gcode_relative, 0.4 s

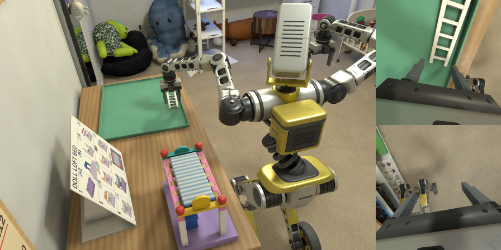R 320 -338 220, 0 0 -100, 0 -100 0, 110. L 521 383 57, -1 0 -100, -8 -100 0, 65. Base. Camera -860 567 913, 79 -15 -60, -24 -97 -8

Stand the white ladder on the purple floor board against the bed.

T2 G91 G1 X5.6 Y-3.4 Z-5.8 A-0.3 B0.0 C-1.3 S65.4
